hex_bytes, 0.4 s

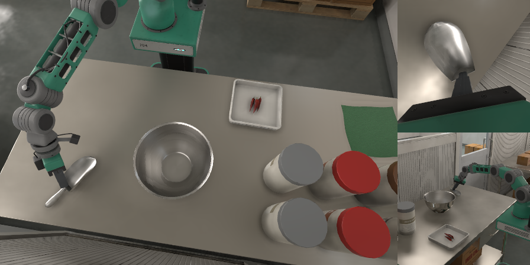R -458 793 139, -4 86 -51, 61 -38 -69, 0. Camera 836, 1 92 38, 100 -1 0

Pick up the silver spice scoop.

78684A64A8027F67FEA2E
